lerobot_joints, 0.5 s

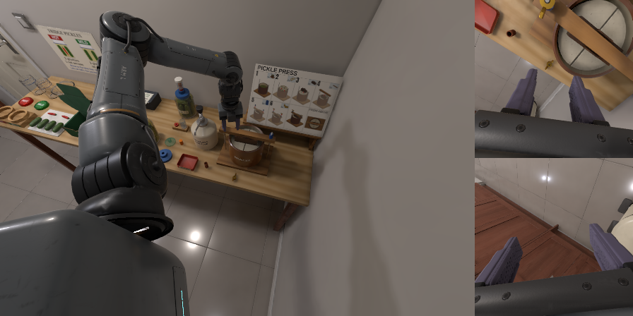R joints 1 34 -69 86 -70 -34 -139, -32 -165 789, -63 10 -77, 76 -8 -64, 94. L joints 19 101 -47 96 -62 7 -4, 297 636 1098, 0 1 -100, 99 -11 0, 46. Torso joints 703. Base. Head 75 57. Camera 178 68 1743, 14 52 -84, 97 -25 0
{"right_j1.pos": 0.7, "right_j2.pos": 34.3, "right_j3.pos": -68.9, "right_j4.pos": 85.8, "right_j5.pos": -70.0, "right_j6.pos": -33.7, "right_j7.pos": -139.4, "right_grip.pos": 100, "left_j1.pos": 18.6, "left_j2.pos": 101.1, "left_j3.pos": -46.6, "left_j4.pos": 96.1, "left_j5.pos": -61.7, "left_j6.pos": 7.4, "left_j7.pos": -4.4, "left_grip.pos": 49, "t1.pos": 703.1, "forward.pos": 0.0, "left.pos": 0.0, "turn_left.pos": 0.0, "pan.pos": 75.4, "tilt.pos": 57.2}

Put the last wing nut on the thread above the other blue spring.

{"right_j1.pos": 0.7, "right_j2.pos": 34.3, "right_j3.pos": -68.9, "right_j4.pos": 85.9, "right_j5.pos": -69.9, "right_j6.pos": -33.7, "right_j7.pos": -139.4, "right_grip.pos": 100, "left_j1.pos": 20.5, "left_j2.pos": 94.4, "left_j3.pos": -51.6, "left_j4.pos": 103.2, "left_j5.pos": -59.0, "left_j6.pos": -2.7, "left_j7.pos": 65.3, "left_grip.pos": 49, "t1.pos": 703.1, "forward.pos": 0.0, "left.pos": -0.2, "turn_left.pos": 0.0, "pan.pos": 75.2, "tilt.pos": 57.2}
